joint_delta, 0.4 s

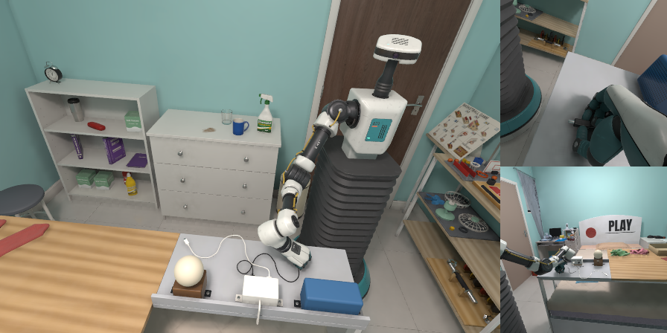R joints 34 30 63 66 -108 -70, 448 -357 -5, -29 9 -95, 30 95 0, 2, tips 18 33 106, 18 57 108, 6 43 74, -10 40 66, -21 39 60. Torso joints 338. Base. Camera 1115 -599 842, -84 5 -54, 2 100 6

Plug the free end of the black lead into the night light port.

R469526558545521570498t503527482i506476481m500500495r500500495l501501495 B500500500
